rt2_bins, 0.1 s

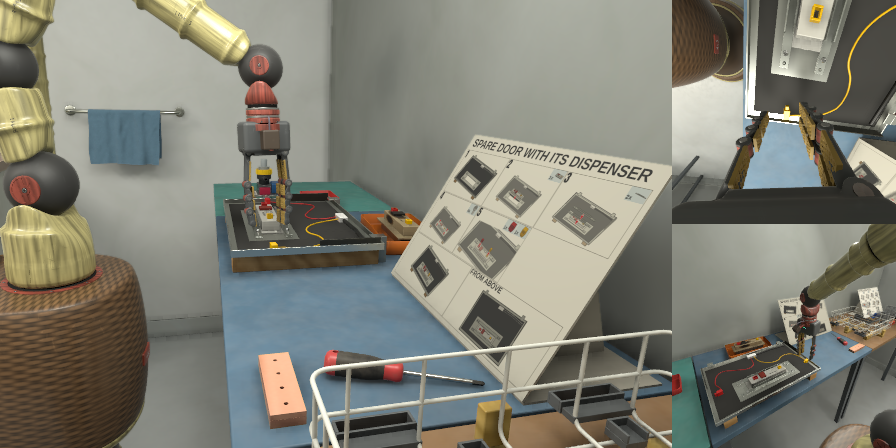R 463 -72 70, 3 -7 -100, 96 28 1, 50. Camera 431 -1037 301, 17 95 -25, 99 -17 2

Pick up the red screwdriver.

0 132 110 128 124 125 139 159
